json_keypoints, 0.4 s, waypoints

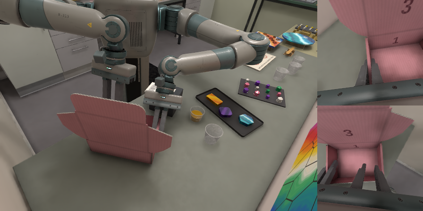R 606 -31 116, 28 -12 -95, -46 -89 -2, 28. L 674 117 35, 66 -19 -73, -28 -96 0, 9. Base. Camera 1047 75 550, -73 8 -68, 7 100 5
{"right": {"points": [572.4, -16.1, 230.8, 616.7, -9.7, 116.9, 594.8, -52.4, 116.1]}, "left": {"points": [595.4, 139.4, 122.8, 670.3, 103.1, 35.2, 678.2, 130.6, 35.2]}, "base": [0.0, 0.0, 0.000]}

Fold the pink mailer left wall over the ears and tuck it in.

{"right": {"points": [658.0, 72.2, 243.3, 661.1, 80.8, 123.2, 648.0, 65.7, 123.5]}, "left": {"points": [596.2, 140.0, 122.0, 671.6, 105.3, 34.4, 678.5, 129.4, 34.4]}, "base": [-0.1, 0.0, 0.000]}
